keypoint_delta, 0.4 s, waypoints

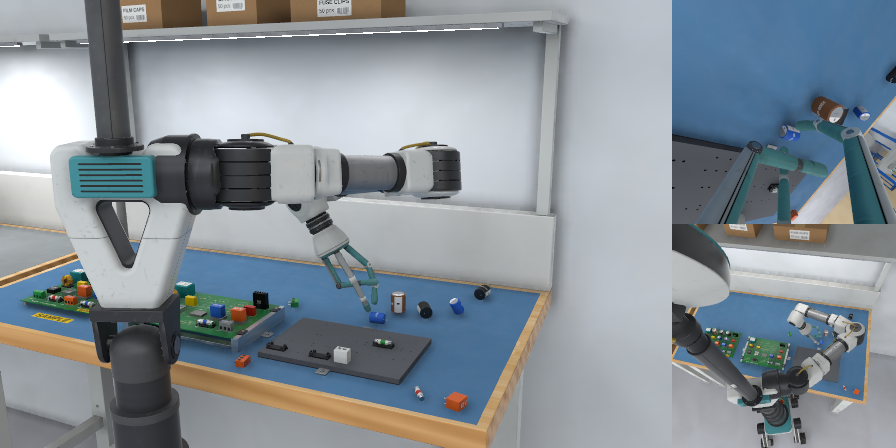R 56 562 1441, 47 87 -18, 81 -50 -31, 58, tips 0 53 154, 23 13 200, -23 13 199. Base. Camera 599, -1 25 97, 100 2 0

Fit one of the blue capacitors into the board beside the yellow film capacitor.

R509525492503497498495502500t500500500i500500500m500500500 B500500500
